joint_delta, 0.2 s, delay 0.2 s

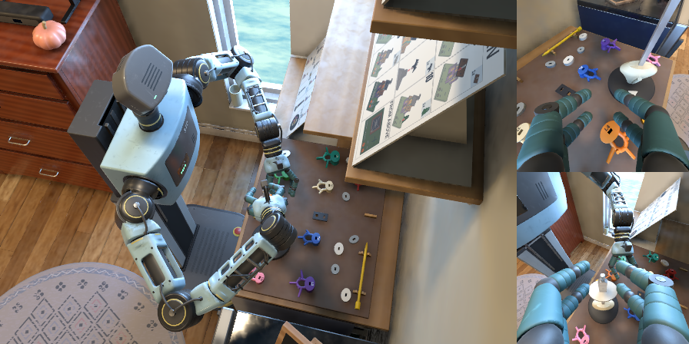R joints 66 51 -52 109 128 -87 32, 371 -77 1102, -37 70 -62, 88 47 0, 34, tips 19 -25 131, 19 25 131, -19 27 131, -19 -27 131. L joints 18 55 -51 130 46 -42 90, 395 47 878, 38 -67 -64, -87 -50 0, 30, tips 19 23 131, 19 -23 131, -19 -23 131, -19 23 131. Torso joints 700. Base. Camera 589 -631 2257, -19 47 -87, 97 24 -8

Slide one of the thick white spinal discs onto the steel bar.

R373516458492434565377500t500500500i500500500m500466486r500534486 L499499499499499501499501m500499500r500500500 B500500500
